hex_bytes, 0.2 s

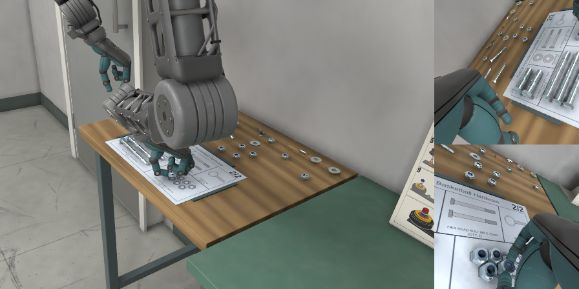R -77 560 896, 0 100 0, 99 0 14, 7, tips 18 31 107, 18 61 108, 7 45 63, -10 43 56. L -266 439 1163, -10 100 0, -99 -10 -6, 4, tips 15 -33 124, 16 -61 126, 6 -44 74, -10 -40 66. Base. Camera 568, 3 46 89, 100 -5 0

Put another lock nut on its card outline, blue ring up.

7FB7FC85B800800800FFF800800800800800800800800800800800800800800800800800800F40800800800800800800800800800800800800800800800
